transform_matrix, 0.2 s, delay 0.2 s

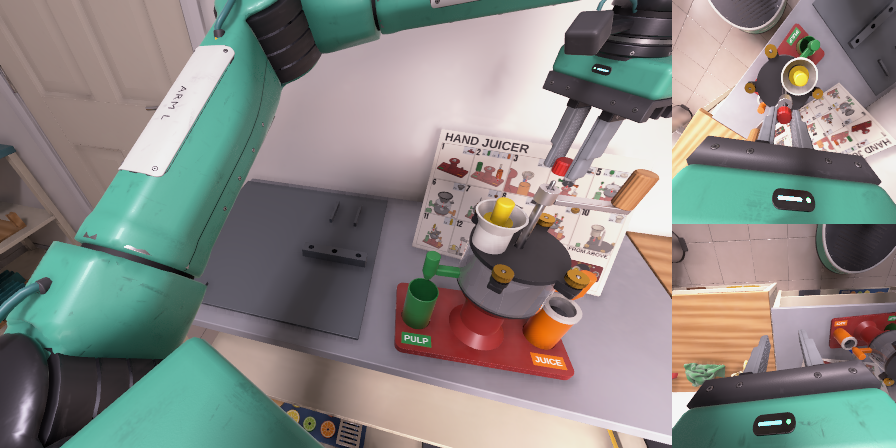R 546 -390 361, 0 0 -100, -50 87 0, 43. L 560 17 382, 1 0 -100, 57 82 1, 21. Base. Head 36 40. Camera 124 49 565, 62 45 -64, 59 -81 0
right matrix: -0.868 -0.497 -0.002 0.546 -0.497 0.868 0.001 -0.390 0.001 0.002 -1.000 0.361; gripper: 0.043
left matrix: -0.819 0.573 0.008 0.560 0.573 0.819 0.002 0.017 -0.005 0.006 -1.000 0.382; gripper: 0.021
base: 0.000 0.000 0.000
head: 0.630 0.698

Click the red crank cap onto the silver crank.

right matrix: -0.868 -0.496 -0.002 0.545 -0.496 0.868 0.000 -0.391 0.001 0.001 -1.000 0.361
left matrix: -0.819 0.573 0.008 0.560 0.573 0.819 0.003 0.017 -0.004 0.007 -1.000 0.380; gripper: 0.012
head: 0.629 0.698
